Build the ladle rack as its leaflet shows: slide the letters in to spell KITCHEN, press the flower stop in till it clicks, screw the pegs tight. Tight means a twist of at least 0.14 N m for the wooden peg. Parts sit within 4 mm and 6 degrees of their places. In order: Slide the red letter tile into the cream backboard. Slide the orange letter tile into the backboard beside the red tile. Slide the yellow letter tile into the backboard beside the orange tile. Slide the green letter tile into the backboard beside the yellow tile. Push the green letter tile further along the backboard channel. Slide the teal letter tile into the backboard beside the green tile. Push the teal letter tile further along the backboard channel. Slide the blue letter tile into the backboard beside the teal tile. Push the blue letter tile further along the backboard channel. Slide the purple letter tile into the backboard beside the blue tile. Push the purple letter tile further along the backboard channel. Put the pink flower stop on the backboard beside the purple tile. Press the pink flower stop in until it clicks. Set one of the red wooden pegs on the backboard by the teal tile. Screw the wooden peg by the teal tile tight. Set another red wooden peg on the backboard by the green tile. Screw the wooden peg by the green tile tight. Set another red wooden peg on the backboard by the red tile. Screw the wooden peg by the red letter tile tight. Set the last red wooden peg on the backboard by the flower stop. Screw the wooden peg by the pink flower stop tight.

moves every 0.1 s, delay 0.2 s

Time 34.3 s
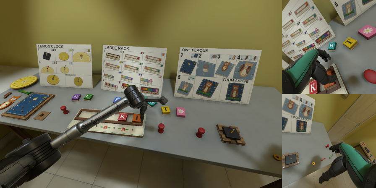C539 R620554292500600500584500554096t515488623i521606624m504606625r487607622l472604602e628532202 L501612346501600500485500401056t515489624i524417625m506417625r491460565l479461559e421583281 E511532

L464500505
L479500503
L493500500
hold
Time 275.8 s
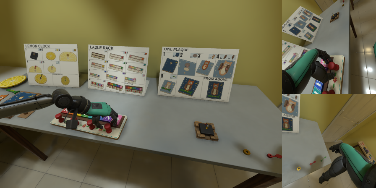C539 R620554292500600500584500554096t515488623i521606624m504606625r487607622l472604602e628532202 L461609324499600502415501447040t515481625i524425625m506427625r490460563l478460556e378539258 E511532

L501498501501459498500r500500502
L501499501501457498500t500496500i500504500m500503500l501501502
L501499501501451498500t500495499i500502499m500502499e510507523
L501499501501445498500t501487498i499505499m500506499r500500498l501500499
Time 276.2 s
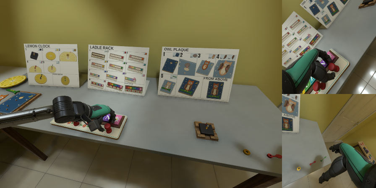C539 R620554292500600500584500554096t515488623i521606624m504606625r487607622l472604602e628532202 L461609324500600502458502409039t515480625i524426625m506426625r490460565l478460558e379540259 E511532

L501498502501442498500t501500500i500505500m500504500r500500501l500500501
L502498501501447498500t501501500i500509501m500509501r500500501
L502498501501467500500t501499500i500500501m500499500
L501499500500487501500t502485497i499502499m500503498r500500498l500500499
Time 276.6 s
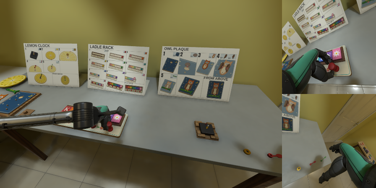C540 R620553292500600500584500554096t515488623i521606624m504606625r487607622l472604602e628532202 L461608325502600503533502406030t515478624i524433625m506433625r490460566l479461559e387545273 E511532

Lt503474493i499505497m500506496r500500497l501500497
Lt503470490i499510496m499510496r500500497
L500500500t502479492r500500497l501499497
Lt502483495i498515496m500505499r500500497
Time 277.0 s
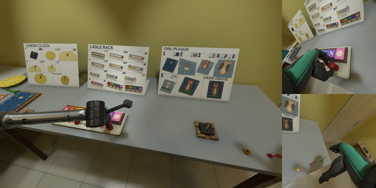C539 R620553292500600500584500554096t515488623i521606624m504606625r487607622l472604602e628532202 L461608325500600503543503410016t515467622i523432625m506439622r490460564l479461557e390546277 E511532

Lt502483494i498517495l501499498
L500500500500505500500t503481493i498518495m500504499r500500497l500500498
L500501500500525501500l500500498
L500501500499546502500t502486496i498515496m500502500r500499497l500500498
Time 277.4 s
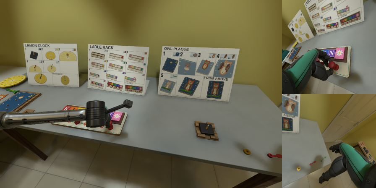C539 R620553292500600500584500554096t515488623i521606624m504606625r487607622l472604602e628532202 L461608325500600503541503409014t515466622i524432625m506442622r490460561l479460555e390546276 E511532

L499501499499556502500t503485496i497516496r500499497l500499498
L500501497499557502500t503481493i497519494m500504499
L500501497500551501500t503479492i497521494m500506498r500499498
L500502498500545501500t503478491l500499499
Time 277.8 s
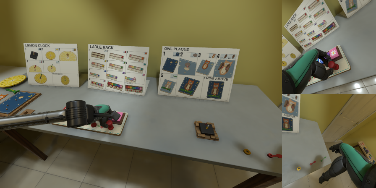C539 R620553292500600500584500554096t515488623i521606624m504606625r487607622l472604602e628532202 L461608325499600502473502404014t515465623i524431625m506442622r490459557l478459552e380541261 E511532

L500502499500542501500t503477491i497522493m500506498r500499499
L500502498500541501500i497523493r499498499
L500502498500540501500t504478491
L500502498499540501500t504479492i497519495m500503499e506500514
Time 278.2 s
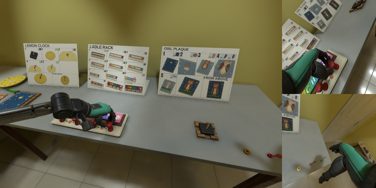C540 R620554292500600500584500554096t515488623i521606624m504606625r487607622l472604602e628532202 L461608324500600503423502437012t515465623i524432626m506444622r490458556l478458551e378539257 E511532

L501502498499544502500t504480493i497517495m500502499
L501502498499548502500t503483494i497516496m501500500
L501502498499552501500t503486495i498515496m500499500
L501502497499556502500t503487496m500498501e524507538
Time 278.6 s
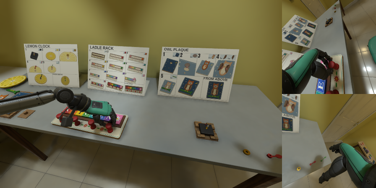C539 R620554292500600500584500554096t515488623i521606624m504606625r487607622l472604602e628532202 L462608325500600504400500492012t515465623i524431626m506445622r490457556l478458551e381540265 E511532

L501502497499559502500t502489496i498514496
L501502497499559503500t502490497i498513497
L500502498499542502500t501495499i499506499m501500500
L499502499500517502500t500499500i500499500m500501499
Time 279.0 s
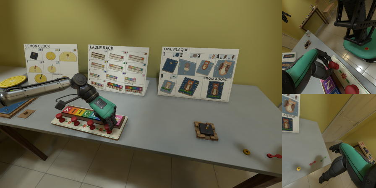C539 R620554292500600500584500554096t515488623i521606624m504606625r487607622l472604602e628532202 L462608324501600503425499566013t515466623i524431626m506443623r490457556l478458551e392543280 E511532

L497502500500486501500t500500499i500498500m500499500
L497502500500460499500t500501500i500498500m500498500e476494474
L497501500500446498500t501502500i500498500m500497500
L497500500500442498500t501504500i500497500m500496500
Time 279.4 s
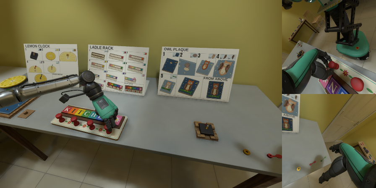C539 R620554292500600500584500554096t515488623i521606624m504606625r487607622l472604602e628532202 L462608324500600503419498559017t514467623i524429626m506442623r490457556l478458551e391543278 E511532

L498499500500444498500t500512500i500493499m500486501r500502504l501502502
L499499501500447498500t500512500i500495499m500487502l501503503
L499500500500451498500t500509501i500499500m500489502r500502507l500501504
L500500500501456497500i500503500r500500504l500501503
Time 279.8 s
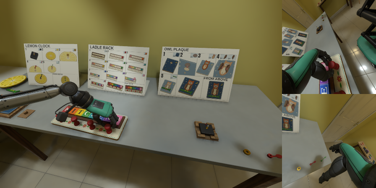C539 R620554292500600500584500554096t515488623i521606624m504606625r487607622l472604602e628532202 L461609324499600503401499485035t515477624i524423625m506431624r490459559l479460553e381540264 E511532

L500499500501459497500r500500503
L500499500501461498500r500500502l500500502
L500500500500461499500r500500502l501500502
L500500500501460499500r500500502
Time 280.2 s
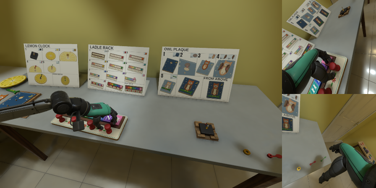C539 R620554292500600500584500554096t515488623i521606624m504606625r487607622l472604602e628532202 L461609324500600502427502432039t515480625i524426625m506426625r490459563l478461556e378539257 E511532

L501499501501456498500t500499500r500501502l501500503
L501499501501449498500t500492499i499503500m500502500l500500502e512507527
L501499501501444498500t501484497i499507499m500506499r500500498l500499499
L501499502501442498500t503474493i498511497m500510497r500500497l501500497
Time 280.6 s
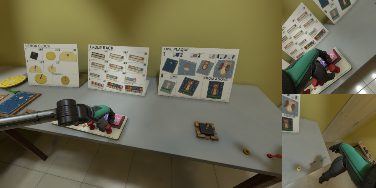C539 R620554292500600500584500554096t515488623i521606624m504606625r487607622l472604602e628532202 L461609324501600502481502402039t514481625i524426625m506427625r490460566l479461559e381541262 E511532

L501500501500452499500t504473491i499512497m500512496l501500497
L501499500500473500500t503481493m500508497r500500497l501499498
Lt503486495i499510498m500508498r500500497l500500498
L500500499t501492498i499509498m500506499l500500498
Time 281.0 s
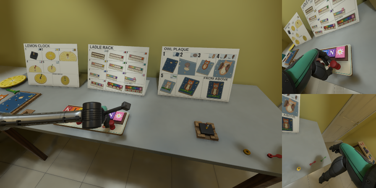C539 R620554292500600500584500554096t515488623i521606624m504606625r487607622l472604602e628532202 L461608325501600504542503409001t516454617i523438623m506439621r490460562l479460556e389546276 E511532

Lt501494499i499509498m500506499r500499497l500500498
L501500500499499501500t500498500i500506499m500503500r500499498
L501500500500496500500t499509504i501499501m500496502r500500502l501500501
L500500500500495499500t498520507i501494502m500491504r500502503l500500502
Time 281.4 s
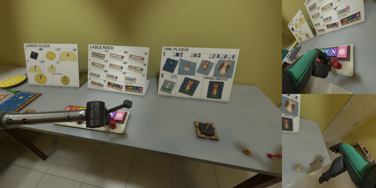C539 R620554292500600500584500554096t515488623i521606624m504606625r487607622l472604602e628532202 L461608325500600503544503410000t517449617i522441623m506444621r490459559l479460554e390546277 E511532

Lt498529507i501485502m501483504r500500506l500501506
Lt499526504i501481501m501483502
Li500488500m500488501
Lm500495500r500500502
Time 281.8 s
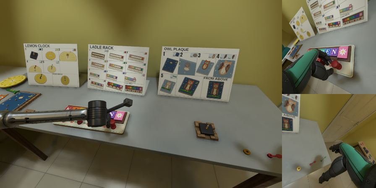C539 R620554292500600500584500554096t515488623i521606624m504606625r487607622l472604602e628532202 L461608325501600503548502412032t515475624i524428625m506429625r490460564l478461558e391546277 E511532

hold
Li500501500
hold
L500500500499498500500
L500499500497494500500
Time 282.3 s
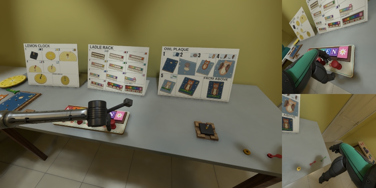C539 R620554292500600500584500554096t515488623i521606624m504606625r487607622l472604602e628532202 L461608325501600503548502412044t515483624i523424625m506424625r490460566l478461560e391546277 E511532

L500498500496493500500
L501497500
L500493500
L500486500
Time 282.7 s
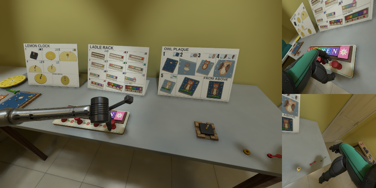C539 R620554292500600500584500554096t515488623i521606624m504606625r487607622l472604602e628532202 L461608325501600499554499416044t515483624i523424625m506424625r490460566l478461560e392547279 E511532

L502483501
L506488503
L509495504e508497509
L510499505
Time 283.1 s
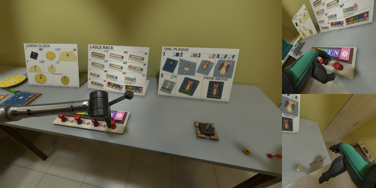C539 R620554292500600500584500554096t515488623i521606624m504606625r487607622l472604602e628532202 L462603326501600500554499416044t515483624i523424625m506424625r490460566l478461560e393545280 E511532

L509501504
L505503502
L501505501
L499509500
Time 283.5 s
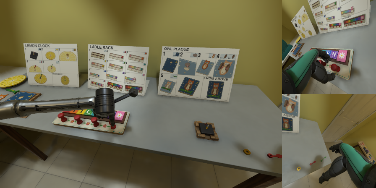C539 R620554292500600500584500554096t515488623i521606624m504606625r487607622l472604602e628532202 L465603327501600499554499416044t515483624i523424625m506424625r490460566l478461560e396545283 E511532

L499512499
L500513500
L500510500500499500500
L500506500500497500500
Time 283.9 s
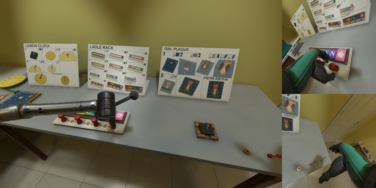C539 R620554292500600500584500554096t515488623i521606624m504606625r487607622l472604602e628532202 L465607327501600499554499416044t515483624i523424625m506424625r490460566l478461560e396547283 E511532

L500502499500495500500t500495500i500504500m500505500
L500500500500494500500t500489500i500510500m500510500
L500499500500495500500t500489500i500511500m500512500
Lt500489500i500511500m500511500
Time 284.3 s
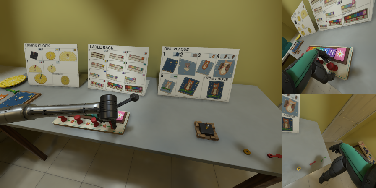C539 R620554292500600500584500554096t515488623i521606624m504606625r487607622l472604602e628532202 L465609327501600499559499419035t515478624i523428625m506428625r490460566l478461560e398548284 E511532

Lt500498500i500501500m500501500
Lt501489497i499505499m500504498r500500498l501500498
Lt503478492i498510497m499508496r500500497
L500500500500510500500t503473490i498513496m499511495l501500497
L499500501501530500500t503477491m499508496r500500497l501500497
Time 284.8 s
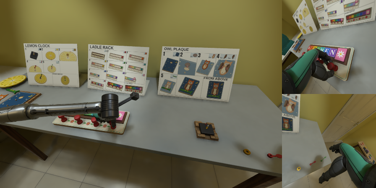C539 R620554292500600500584500554096t515488623i521606624m504606625r487607622l472604602e628532202 L465609327501600499561499420021t515471624i523434625m506436625r490460565l479461559e398548285 E511532

L499500501501546500500t502482494m500507497r500500497
L498499501501553500500t502481494i499513496m500507498r500500497l500500498e466482461
L499500500500554500500t502478492i499515495m500508497r500500497l500500498
L499500499500553500500t502475491i498516495m500510497l500500498
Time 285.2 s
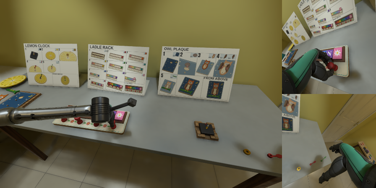C539 R620554292500600500584500554096t515488623i521606624m504606625r487607622l472604602e628532202 L465609327500600500520499402018t515470624i523434625m505438623r490460562l479461555e388544274 E511532

L500500499500551500500t502473490i498517495m500510496r500499497l500499498
L499500499500547500500l500499498
L499500499500543499500t503474490
L500500500500540499500i497517494r499499498l500499499
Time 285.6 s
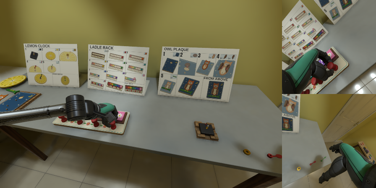C539 R620554292500600500584500554096t515488623i521606624m504606625r487607622l472604602e628532202 L465609327500600499449499414018t515469624i524434625m506439624r491460558l479460553e381540263 E511532

L500501500500540499500
L500501500500539500500t503476490m500509496l500499499
L500501499500533500500t503476491r500498499l500499499
L500502499500525500500
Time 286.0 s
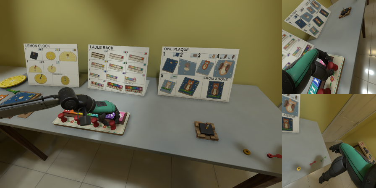C539 R620554292500600500584500554096t515488623i521606624m504606625r487607622l472604602e628532202 L465609327500600500411500455017t515469624i525434625m506439624r490459557l478459552e382540265 E511532

L500503499500514500500
L500503499499506500500
hold
hold
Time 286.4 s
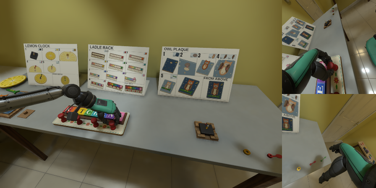C539 R620554292500600500584500554096t515488623i521606624m504606625r487607622l472604602e628532202 L465609327501600500401501483017t515469624i524434625m506439624r490457556l478458551e383541268 E511532

L500502499500512500500e504499507
L500503499500525501500t503473489i497518494
L500503499500531501500t503472488i497519493m500510496
L500503498500530500500
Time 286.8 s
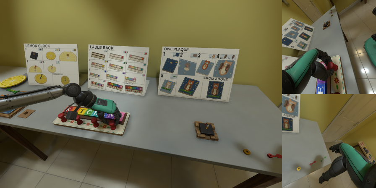C539 R620554292500600500584500554096t515488623i521606624m504606625r487607622l472604602e628532202 L465609328501600500400501494017t516469624i524434625m506439624r490457556l478458551e385541271 E511532

L499502498500520500500t501472488
L499502498
Lt498472488i497521493m500507497
hold
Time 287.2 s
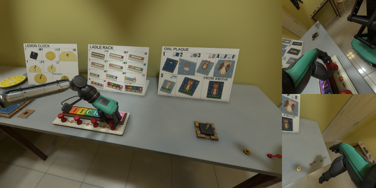C539 R620554292500600500584500554096t515488623i521606624m504606625r487607622l472604602e628532202 L465609327502600500404502528017t519469624i524433625m506441624r490457556l478458551e389543276 E511532

hold
L500503499499508501500t497473489
L500504499500515501500
L500504499500512501500
